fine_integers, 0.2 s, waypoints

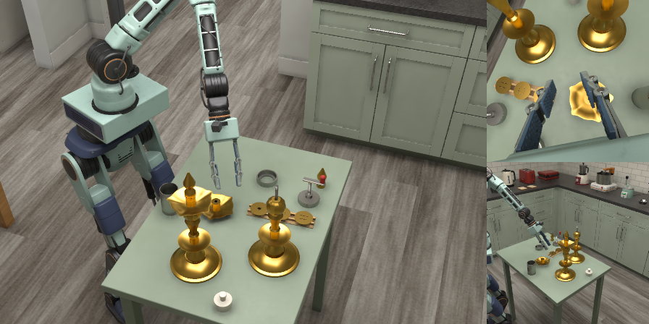R 482 42 940, 46 -34 -82, -59 -80 -1, 49. Base. Camera 1396 -890 2132, -51 56 -65, 74 67 -1
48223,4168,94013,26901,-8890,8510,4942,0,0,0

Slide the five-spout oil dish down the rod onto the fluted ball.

44345,5083,91155,25921,-10630,8201,4703,0,-1,0
